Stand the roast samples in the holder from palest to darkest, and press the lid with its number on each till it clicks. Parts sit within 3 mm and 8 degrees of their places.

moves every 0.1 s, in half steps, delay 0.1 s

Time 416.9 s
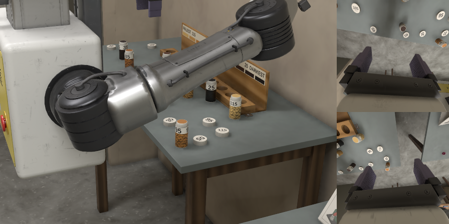C524 R562603582500600500539500408094e547569502 L485601664500600500539500408094e404561656

hold
Le500492496
Le500482492
Le500474488
L498502498500500500460e498472486
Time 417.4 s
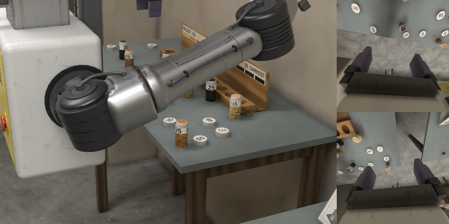C524 R562603582500600500539500408094e547569502 L485601664500600500539500408094e404558654

L492510494500500500460
L484520486500500500466
L468540476
L454552464
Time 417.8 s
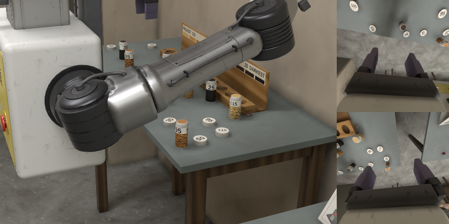C524 R562603582500600500539500408094e547569502 L481606661500600500539500408058e400559654

L442560452e440562509
L436562445e438568505
L436566443e440544493
L438570447e444510482
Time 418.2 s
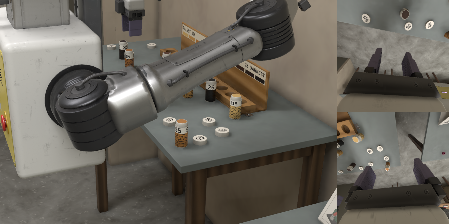C524 R562603582500600500539500408094e547569502 L469619651500600500539500408051e387572655

L446574456e454496480
L456576464e470498486
L472572476e486502494
L484562488
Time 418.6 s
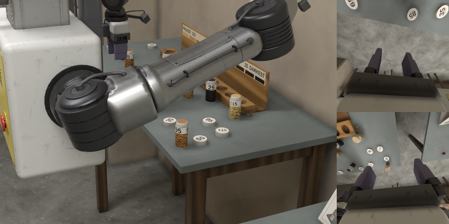C524 R562603582500600500539500408094e547569502 L460634643500600500539500408051e381571652

L500542496
L514520496
L536508494
L556508490502500498500
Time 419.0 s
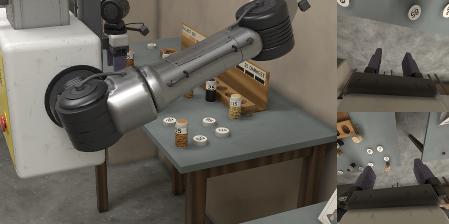C524 R562603582500600500539500408094e547569502 L463640642500600500539500408051e384578655

L566510491
L564510491500500498500e572684529
L562508491500500498500e582648513
L570506489502500498500e592602507
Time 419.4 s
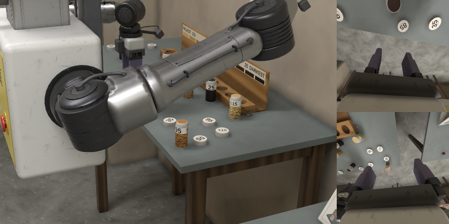C524 R562603582500600500539500408094e547569503 L476642640502600500539500408051e398611661

L586510487502500498500e612588499
L602512483502500496500e624582491
L610512481e624568485
L608512481502500496500e618550479
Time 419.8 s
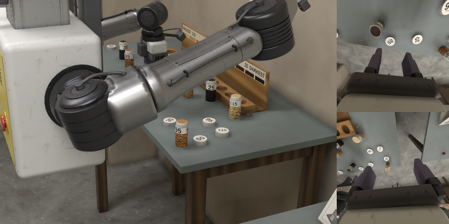C524 R562603582500600500539500408094e547569502 L496644637504600501540500408051e422628660

L606512483
L606514483502500496500
L606514483502500496500
L606514483502500496500
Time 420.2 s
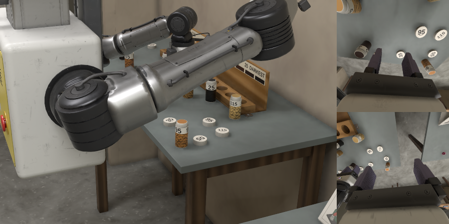C524 R562603582500600500539500408094e547569502 L518646633505600503539500408051e445634655

L606512483502500496500
L606512483502500494500
L600512485
L588514487500500496500e564480473
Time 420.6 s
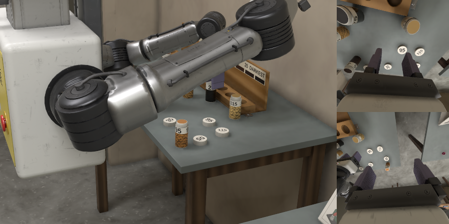C524 R562603582500600500539500408094e547569502 L540649630508600504539501408051e463634647

L570512491500500496500e546468486
L548510496e528470494
L526508500e512480500
L512508500500500498500e504488502
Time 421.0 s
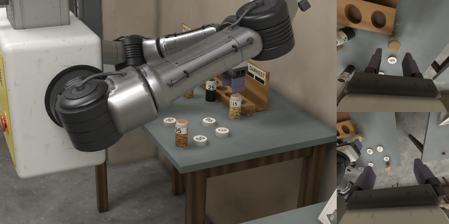C524 R562603582500600500539500408094e547569502 L551651628509600504539500408051e471628644

hold
hold
hold
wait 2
L498518500
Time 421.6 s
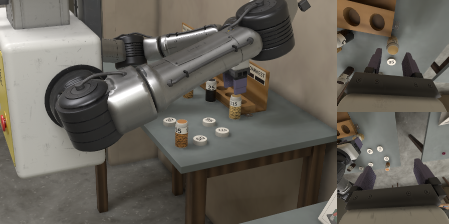C524 R562603582500600500539500408094e547569502 L552651628510599504539500408051e471628645

L498536500
L498548500
L500546500
L500536500
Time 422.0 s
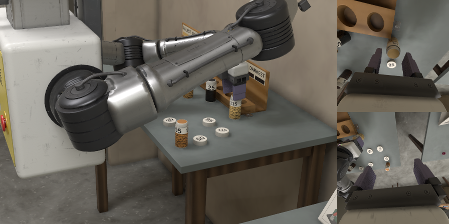C524 R562603582500600500539500408094e547569502 L551658628509599504539500408051e469632644

L500522500500500500478
L500510500
L500504500
hold
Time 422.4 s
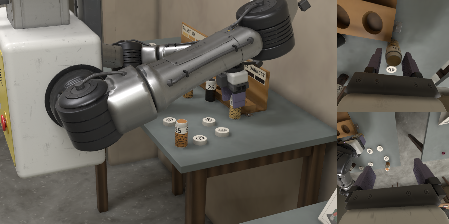C524 R562603582500600500539500408094e547569502 L551663628509599504539500408042e469633644

hold
hold
L500498500
L500488500500500500493
L500472500500500500504
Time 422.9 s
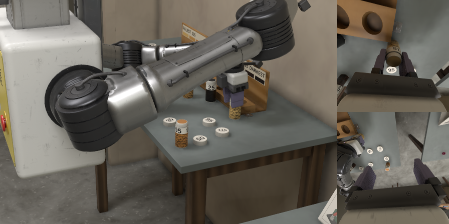C524 R562603582500600500539500408094e547569502 L551662628509599504539500408034e469633644

L500450502
L502432502
L502422500e510448514
L500426498e508432520
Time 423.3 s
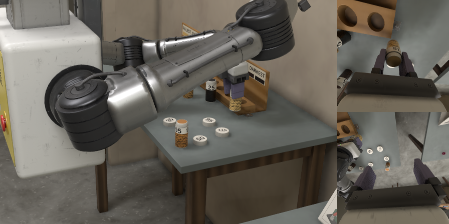C524 R562603582500600500539500408094e547569502 L551651628510599504539500408034e471626645

L500440502e502438518
L500458502e500460510
L500480500
L500494498
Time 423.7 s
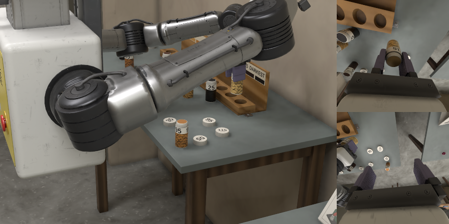C524 R562603582500600500539500408094e547569502 L551640628510599504539500408034e472617648

hold
hold
hold
B500505501
B500514502
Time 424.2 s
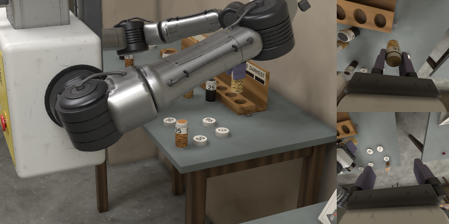C524 R562603582500600500539500408094e547569503 L551640628509599504539500408034e471617648

B500524503
B500534504
B500544505
B501552506
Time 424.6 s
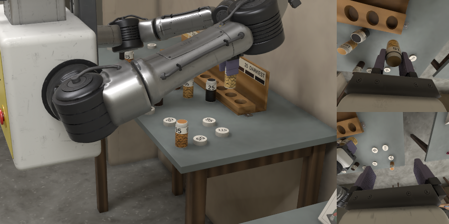C524 R556603595500600500540500408094e542569516 L545640641509599504540500409034e465617660

B501559507
B501564508
B501568508
L498500502 B502570508
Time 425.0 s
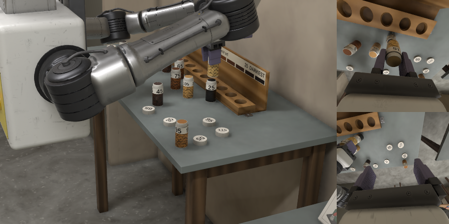C524 R544603622500600500542500409094e532569542 L532640668509599504542500409034e452617685

B503572508
B503572509
B503570509
B503566508
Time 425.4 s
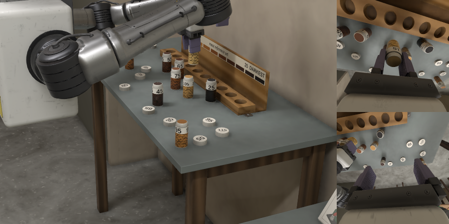C524 R530603653500600500545500410094e520569573 L517640699509599505545500411034e436617713

B504561507
B504555507
B503547506
B503539505
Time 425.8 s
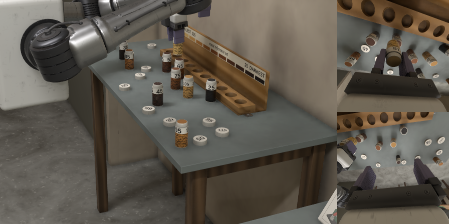C524 R520603677500600500546500411094e511569596 L506640723509599505546500411034e425617735

B503530503
B501520502
B500510501
hold
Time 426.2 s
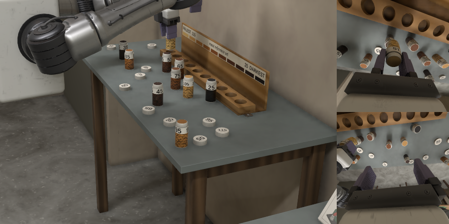C524 R515603686500600500547500412094e507569606 L501640732509599505547500412034e420617744

hold
hold
hold
hold
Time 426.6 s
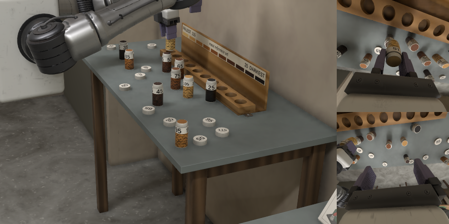C524 R516603686500600500547500412094e507569606 L501640731509599505547500412034e420617744

hold
R500510506500500500460 L500498508
R498526512500502498460 L500498520
R494548526502502498460 L502500540500502500500
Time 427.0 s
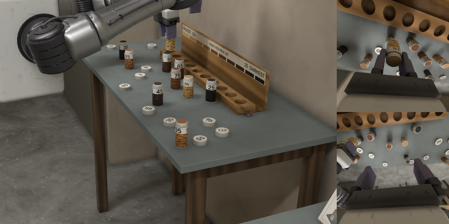C524 R515605687500600500547500411088e507570607 L501640733509599505547500412034e420617744

R492564538502502496463 L504502558500504500500
R490578550502504496500 L503506576500504500500
R487588560502506494500 L503512590500504498500
R487596564504506494500 L503520596500506498500
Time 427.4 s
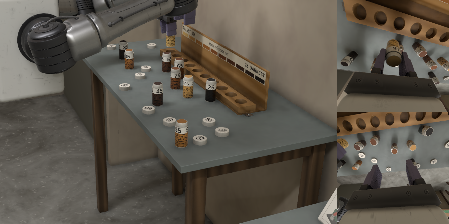C524 R513621697503600501544500410052e504578615 L502641748509599504544500410034e418615745

R487596564504506494500 L503526596502506500500
R489596560504506494500 L503528592502506500500
R490590556504504494500 L505530584
R492582544502504494500 L503530570502504498500
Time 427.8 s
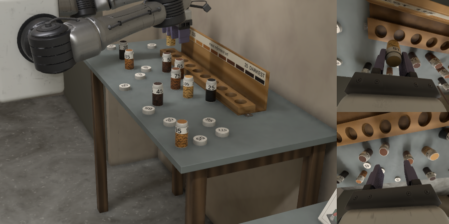C524 R511641709507600503541500409051e496591627 L502647767509599504541500409034e420615745

R494568534 L504530552
R498548520502502496500 L502526530500502500500
R498530510 L502520514500502500500
L502512504
